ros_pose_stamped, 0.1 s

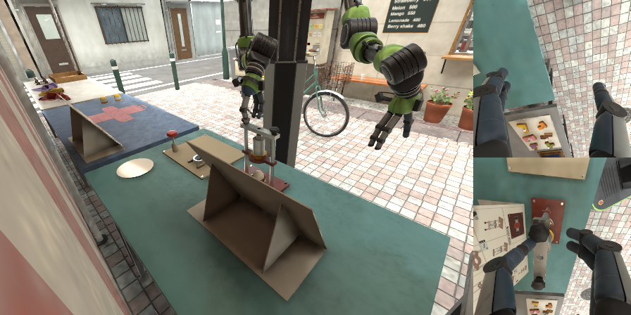R 594 -123 1063, 0 0 -100, -90 43 0, 46, tips 0 -34 146, 12 30 146, -12 30 146. L 661 325 1031, 0 0 -100, -58 82 0, 126, tips 0 75 145, 12 -74 147, -12 -74 147. Base. Camera 1359 -35 1358, -84 -17 -52, -17 98 -4
right_pose: {position: {x: 0.5942, y: -0.1226, z: 1.0632}, orientation: {x: -0.535, y: 0.845, z: -0.002, w: 0.001}}
right_gripper: {position: 0.0464}
right_thumb: {thumb_x: 0.0000, thumb_y: -0.0337, thumb_z: 0.1462}
right_index: {index_x: 0.0115, index_y: 0.0299, index_z: 0.1464}
right_middle: {middle_x: -0.0115, middle_y: 0.0297, middle_z: 0.1461}
left_pose: {position: {x: 0.6608, y: 0.3251, z: 1.0310}, orientation: {x: 0.303, y: -0.953, z: 0.001, w: 0.002}}
left_gripper: {position: 0.1261}
left_thumb: {thumb_x: 0.0000, thumb_y: 0.0752, thumb_z: 0.1454}
left_index: {index_x: 0.0115, index_y: -0.0741, index_z: 0.1465}
left_middle: {middle_x: -0.0115, middle_y: -0.0741, middle_z: 0.1465}
base: {forward: 0.0000, left: 0.0000, turn_left: 0.000}

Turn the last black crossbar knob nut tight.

right_pose: {position: {x: 0.5822, y: -0.1470, z: 1.0624}, orientation: {x: -0.541, y: 0.841, z: -0.002, w: 0.000}}
right_gripper: {position: 0.0444}
right_thumb: {thumb_x: 0.0000, thumb_y: -0.0321, thumb_z: 0.1456}
right_index: {index_x: 0.0115, index_y: 0.0300, index_z: 0.1463}
right_middle: {middle_x: -0.0115, middle_y: 0.0298, middle_z: 0.1461}
left_pose: {position: {x: 0.6606, y: 0.3248, z: 1.0313}, orientation: {x: 0.303, y: -0.953, z: 0.002, w: 0.003}}
base: {forward: 0.0002, left: 0.0000, turn_left: 0.000}
